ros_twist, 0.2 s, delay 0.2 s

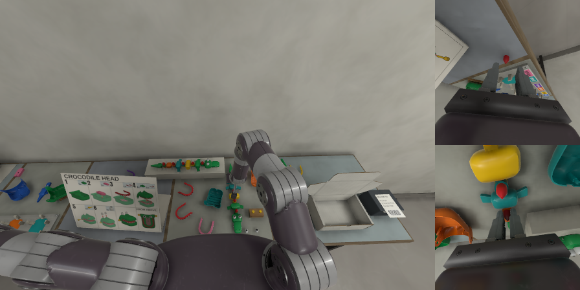R 494 -110 34, 40 0 -92, 0 100 0, 15. L 209 739 62, 33 34 -88, -71 70 0, 37. Base. Head -2 49. Camera 19 0 900, 65 -3 -76, -4 -100 0

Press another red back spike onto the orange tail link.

right_twist: {linear: {x: 0.002, y: 0.001, z: -0.019}, angular: {x: 0.00, y: 0.00, z: 0.00}}
right_gripper: {position: 0.000}
left_twist: {linear: {x: -0.002, y: 0.002, z: 0.000}, angular: {x: 0.00, y: 0.00, z: 0.00}}
left_gripper: {position: 0.037}
cmd_vel: {linear: {x: 0.000, y: 0.000}, angular: {z: 0.00}}
head: {pan: 0.00, tilt: 0.00}
